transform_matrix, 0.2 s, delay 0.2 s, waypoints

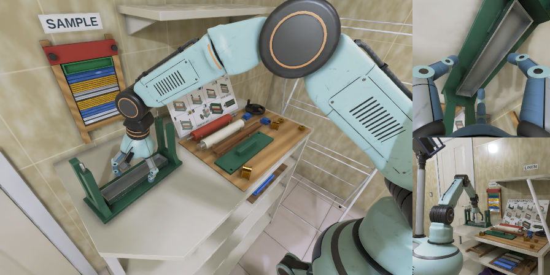R 558 299 65, 17 8 -98, 97 18 18, 96, tips 0 -54 146, 52 30 147, -47 27 147. Base. Camera 102 450 524, 57 -56 -60, -68 -73 3
matrix: -0.192 0.967 0.166 0.558 0.980 0.181 0.077 0.299 0.044 0.177 -0.983 0.065; gripper: 0.096; thumb: 0.000 -0.054 0.146; index: 0.052 0.030 0.147; middle: -0.047 0.027 0.147
base: 0.000 0.000 0.000

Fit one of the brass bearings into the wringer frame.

matrix: -0.068 0.986 0.152 0.490 0.997 0.060 0.055 0.233 0.045 0.156 -0.987 0.074; gripper: 0.091; thumb: 0.000 -0.053 0.146; index: 0.047 0.027 0.147; middle: -0.048 0.027 0.147
